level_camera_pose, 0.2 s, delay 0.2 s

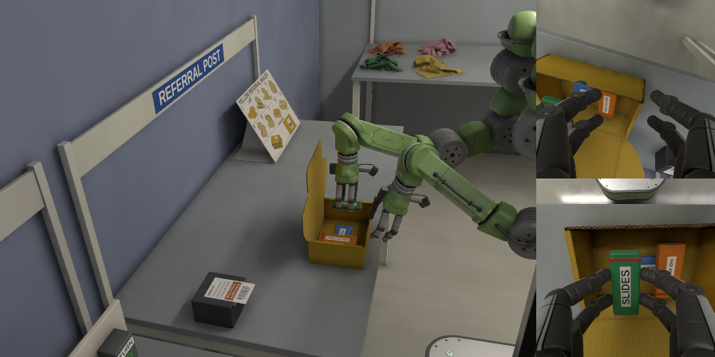R 196 846 1323, 0 100 0, -27 0 -96, 31, tips 18 -23 146, 18 24 146, -18 23 146, -18 -24 146. L 264 824 1162, -31 93 20, -10 18 -98, 58, tips 18 37 146, 18 -37 147, -18 -37 146, -18 37 147. Base. Camera 1763, -3 49 87, 100 6 0
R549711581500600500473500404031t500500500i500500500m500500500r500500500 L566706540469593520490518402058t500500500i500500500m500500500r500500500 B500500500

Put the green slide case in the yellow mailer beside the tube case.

R547726581500600500473500404016t500510497i500486496m500486496r500515495 L566706541469593520490518402059
